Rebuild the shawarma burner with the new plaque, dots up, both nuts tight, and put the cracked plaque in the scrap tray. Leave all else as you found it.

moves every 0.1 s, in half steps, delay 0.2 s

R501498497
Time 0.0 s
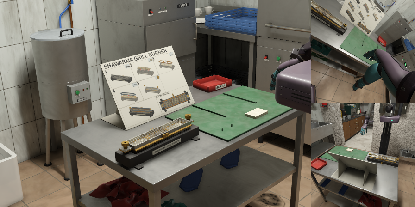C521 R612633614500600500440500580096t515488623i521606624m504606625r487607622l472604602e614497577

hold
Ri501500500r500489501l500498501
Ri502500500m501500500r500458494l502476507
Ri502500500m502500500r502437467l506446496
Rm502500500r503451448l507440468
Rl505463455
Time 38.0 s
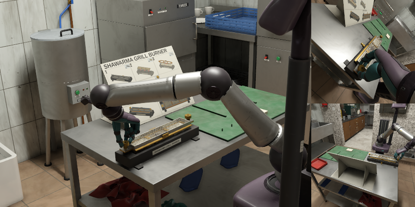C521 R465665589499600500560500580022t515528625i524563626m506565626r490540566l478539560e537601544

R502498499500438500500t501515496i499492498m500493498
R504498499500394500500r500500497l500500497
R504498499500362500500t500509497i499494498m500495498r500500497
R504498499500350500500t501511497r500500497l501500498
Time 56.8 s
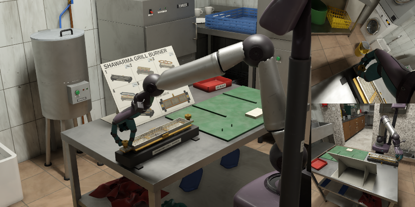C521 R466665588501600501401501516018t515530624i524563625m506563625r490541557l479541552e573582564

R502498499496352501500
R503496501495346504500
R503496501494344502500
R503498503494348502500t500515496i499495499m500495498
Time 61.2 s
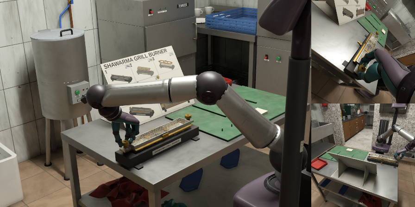C521 R465665589500600500566500575022t514527624i524562626m507565626r490540566l479539559e535603544

R501498497500362500500i499493497m499493497r500500497l501501497
R503496497500356500500t500513496i499493498r500500497l501501498
R503496497500354500500m500493497r500500497l500500498
R503496497501354502500r500500497l500500498
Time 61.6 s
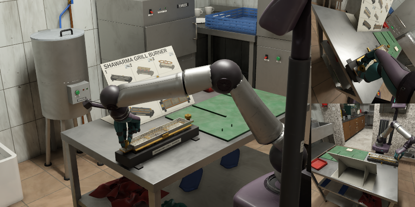C521 R465665589500600500519500598018t516529624i524562625m506562625r490540563l479539557e548593543

R503496497501358502500r500500497l500500498
R504496499501370504500
R504496499501382504500t499513497m500493498r500501498l500501498
R504496499501390504500
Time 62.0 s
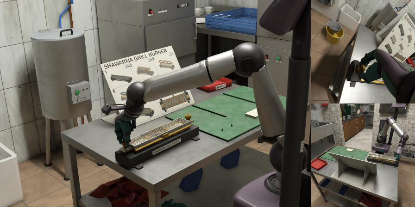C521 R465665589501600499446502584018t516529624i524562625m506562625r490540560l479540554e564584549

R504496499501394504500
R503498501501396502500t500512497m500492497r499501498l500501499
R503498501499392503500
R503498501499380503500
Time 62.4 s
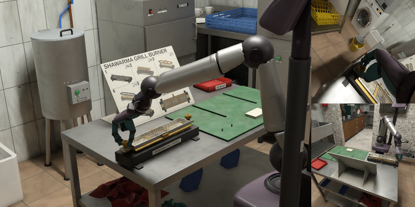C521 R466665588501600500407501537018t515530624i524562625m506563626r490541558l478541552e572581559

R503496501497370503500r500502499l500500499
R503496501497360503500
R502496499494356502500
R503496501494354502500
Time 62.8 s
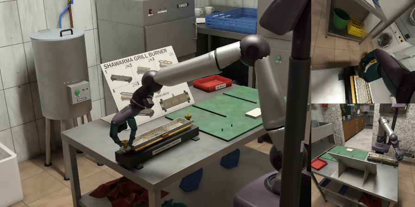C521 R466665588502600502402502478018t515529624i524562625m506563625r490542556l478542551e572585574

R503496501496354501500
R503496501496354501500t499514496i499495499m500494498
R503496501497370499500
R503498501497410499500
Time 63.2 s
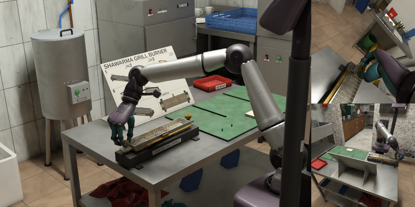C521 R465665588500600501445501417018t515528624i524561625m506561625r490543555l478542551e562597592

R503498501497450499500
hold
hold
Rt499510498i499497499m500495498
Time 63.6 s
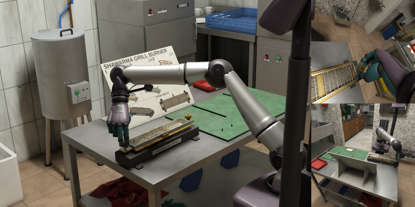C521 R466665588499600501497501400018t515528624i524562625m506562625r490543555l478542551e549610597

hold
R502496499
R502492499
R502488499
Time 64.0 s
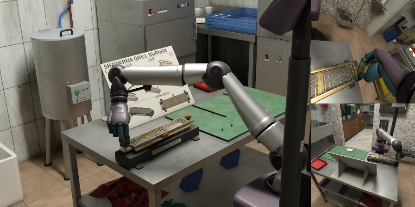C521 R466665588500600500501500400019t514528624i523562625m506562626r490543555l478542551e548611597

R502484499
R502484499
hold
hold
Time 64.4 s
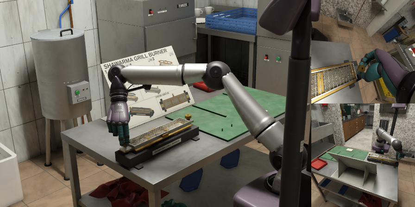C521 R465664588500600500501500400019t514529625i523562625m506563626r490543555l478542551e547611597

hold
hold
R511470507500504500500
R523448515500512500500
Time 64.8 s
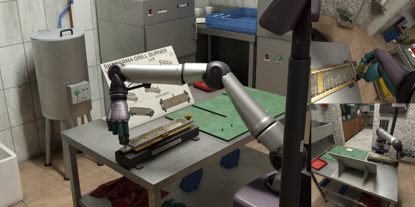C521 R465662588500600500501500400019t514529625i523562625m506563626r490543555l478542551e547611597

R544440533500524500500
R566452546500536500500
R579470559500546500500
R587484564500550500500
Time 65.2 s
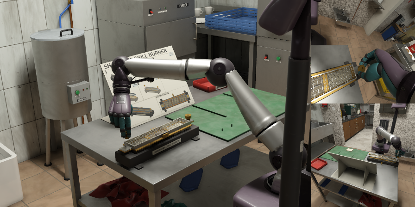C521 R469656591500600500493500400019t513529624i523562625m506563626r490543555l478542551e551608596

R588492566500552500500
R590496567500552500500
R588498568500552500500
R588500568500552500500
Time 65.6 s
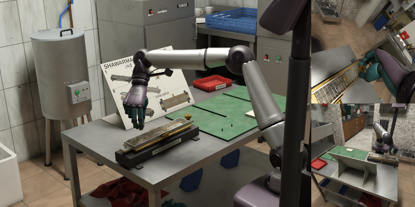C521 R481653601500600500468500405019t513529624i523562625m506563626r490543555l478542551e567598597

R588500568500550500500
R590498567500550500500
R590498567500550500500
R590498567500552500500
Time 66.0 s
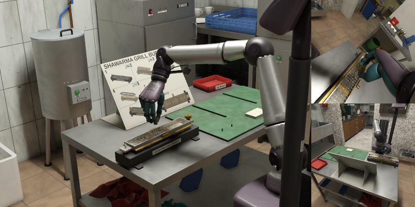C521 R495653611500600500443500418019t513529624i523562625m506563626r490543555l478542551e581591593

R588500568500552500500
R588498566500552500500t501510497i500497499m500494497
R588498566500552500500
R588498568502552499500
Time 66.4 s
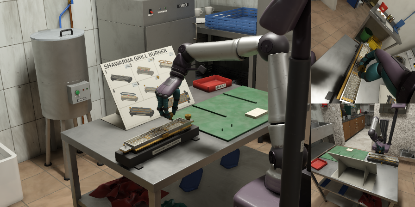C521 R508653622500600500423500436019t513529624i523562625m506563626r490543555l478542551e591586586

R588498568502550499500
R590498567500550500500
R588498566500550500500
R590500565500552500500
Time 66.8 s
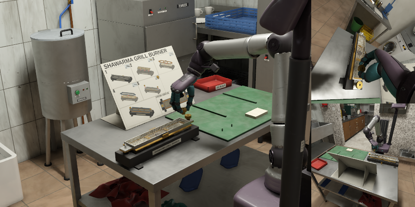C521 R521653632500600500409500460019t514529624i524562625m506563625r490543555l478542551e597583579

R588502566500552500500
R588510566500552500500
R585532565500550500500
R579558559502546499500
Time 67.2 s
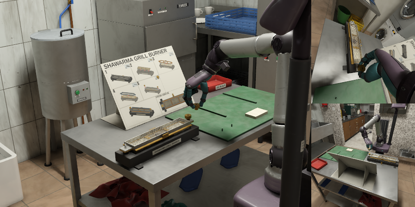C521 R533653642500600500402500482019t514529624i524562625m506563625r490543555l478542551e599581574

R561588544502534499500
R540608528502522499500
R522606513t502511497m500493497
R510592505t502513497i499496499m499492497
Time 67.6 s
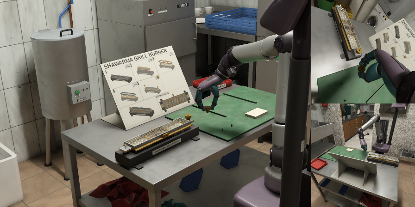C521 R546663652500600500400500509019t514529624i524562625m506563625r490543555l478542551e601581574

R504568501500502500500t502514496i499495499m499491497
R501548497t501510497i499496499m500494498
R501528497t500503499i500498499m501498499
Rt499498500i500501500m501501500
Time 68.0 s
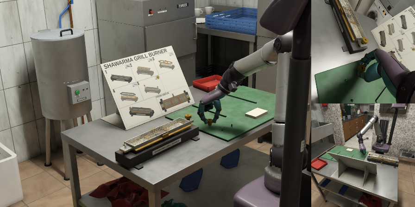C521 R548677653500600500401500512018t515530624i524562626m506563626r490543555l478542551e603583580

Rt500497500i500503500m500503500
Rt500495500i500505500m500505500
Rt500495500i500507500m500506500r500498504l501499504
Rt500498500i500505500l500499503
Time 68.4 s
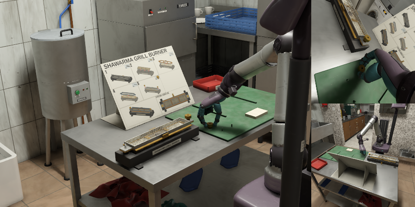C521 R548680653500600500401500512024t515526624i524564626m507565626r490543555l478542551e603584582

Rr500498507l501498505
Rr500500504l500499502
Rr500500504l500500502
Rl500500502
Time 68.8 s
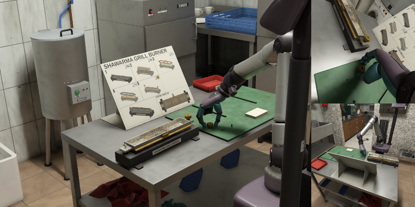C521 R548680653500600500401500512032t515523624i524570626m507570626r490541562l478540555e603584582

Rr500500502
Rm500499499r500500502
Rl501500502
Rr500499501
hold
hold
hold
R499500498
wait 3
R501468497t500499500i500501500m500502500
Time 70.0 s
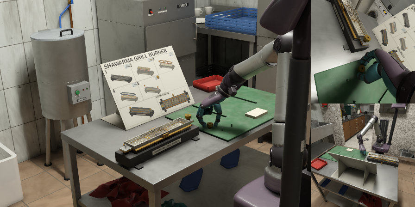C521 R548680653500600500401500512032t515523624i524570626m507569625r490540566l479540559e603584582

R501438497500504500500
R497406497500518500500
R492394495500536500500
R484404491500558500500
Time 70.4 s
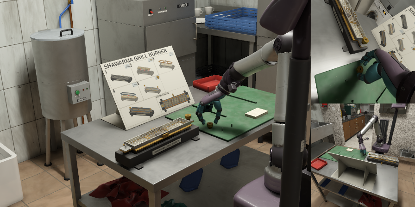C521 R548675653500600500401500513033t514523624i524571626m507571625r490540566l479540559e603583580

R479424490500574500500
R477448489500584500500
R475464490500588500500
R475474490503588501500
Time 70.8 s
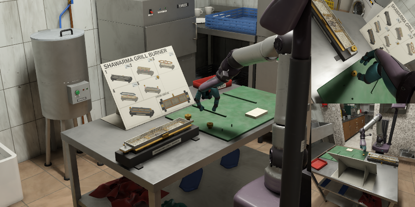C521 R545661652500600499409501542034t514523624i524571626m507571625r490540566l479540559e599579568

R475480490503588501500
R477486489503586501500
R477488489501584502500
R475492490501586502500
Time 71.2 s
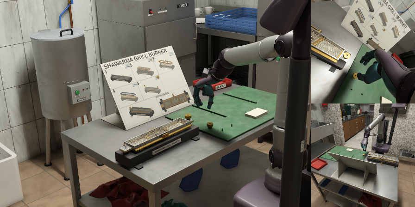C521 R541657650501600499438501578034t514523624i524571626m507571625r490540566l479540559e597577556

R476492492501588502500
R474494492503590501500
R476494494504592499500
R476496494504592499500
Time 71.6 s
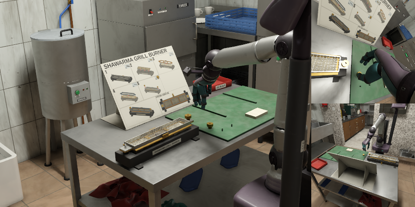C521 R537656648500600498478502598034t514523624i524571626m507571625r490540566l479540559e596577554

R476498494502592499500
R476500492502592499500
R476500492502592499500
R475502490502592499500
